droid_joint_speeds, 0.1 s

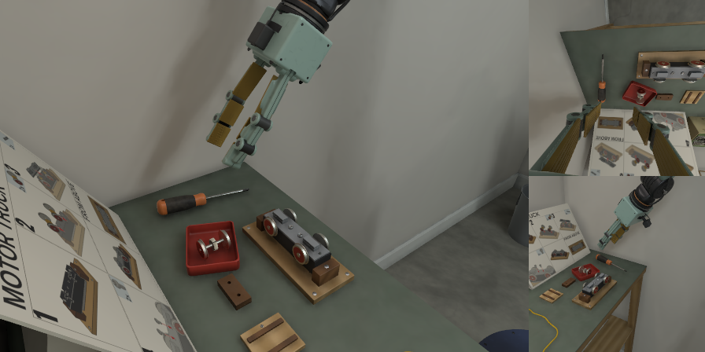R joints 50 35 108 70 23 -103, 693 -590 169, 57 -10 -82, 16 99 -1, 78. Torso joints 120. Camera 976 -64 477, -48 -69 -54, -82 57 0

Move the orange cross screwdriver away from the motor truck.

[0.00, 0.00, 0.00, 0.00, 0.00, 0.00, 0.56, 0.000]
